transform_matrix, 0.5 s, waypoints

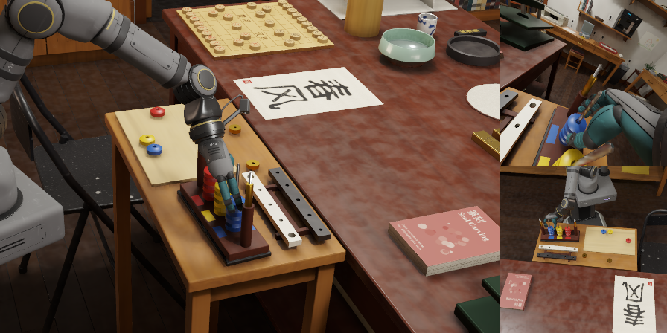R 390 -329 96, 26 -19 -95, -60 -80 0, 40, tips 13 13 105, 21 65 106, 5 65 105. Base. Camera -472 -1236 944, 60 60 -53, 74 -67 6
matrix: 0.754 -0.603 0.261 0.390 -0.571 -0.798 -0.193 -0.329 0.324 -0.004 -0.946 0.096; gripper: 0.040; thumb: 0.013 0.013 0.105; index: 0.021 0.065 0.106; middle: 0.005 0.065 0.105
base: 0.000 0.000 0.000

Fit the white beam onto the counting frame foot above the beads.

matrix: 0.754 -0.603 0.261 0.358 -0.571 -0.798 -0.193 -0.313 0.324 -0.004 -0.946 0.111; index: 0.020 0.066 0.106; middle: 0.005 0.066 0.105
